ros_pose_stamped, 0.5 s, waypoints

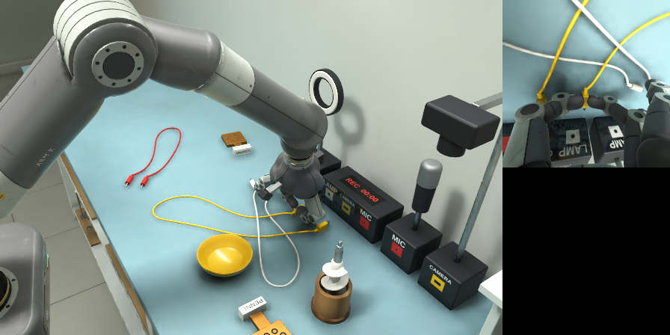R 690 141 15, 15 23 -96, -29 94 18, 4, tips 0 -16 158, 30 108 170, 0 12 160, -30 108 169. Base. Camera 317 -575 689, 28 77 -57, 94 -34 0
pose: {position: {x: 0.6898, y: 0.1407, z: 0.0152}, orientation: {x: -0.137, y: 0.981, z: 0.103, w: 0.090}}
gripper: {position: 0.0041}
thumb: {thumb_x: 0.0000, thumb_y: -0.0157, thumb_z: 0.1583}
index: {index_x: 0.0303, index_y: 0.1077, index_z: 0.1696}
middle: {middle_x: 0.0000, middle_y: 0.0117, middle_z: 0.1599}
ring: {ring_x: -0.0303, ring_y: 0.1076, ring_z: 0.1694}
base: {forward: 0.0000, left: 0.0000, turn_left: 0.000}

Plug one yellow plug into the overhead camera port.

pose: {position: {x: 0.6994, y: 0.1489, z: 0.0132}, orientation: {x: -0.161, y: 0.978, z: 0.104, w: 0.086}}
gripper: {position: 0.0094}
thumb: {thumb_x: 0.0000, thumb_y: -0.0189, thumb_z: 0.1583}
index: {index_x: 0.0303, index_y: 0.1070, index_z: 0.1703}
middle: {middle_x: 0.0000, middle_y: 0.0149, middle_z: 0.1599}
ring: {ring_x: -0.0303, ring_y: 0.1066, ring_z: 0.1696}
base: {forward: -0.0002, left: 0.0000, turn_left: 0.000}
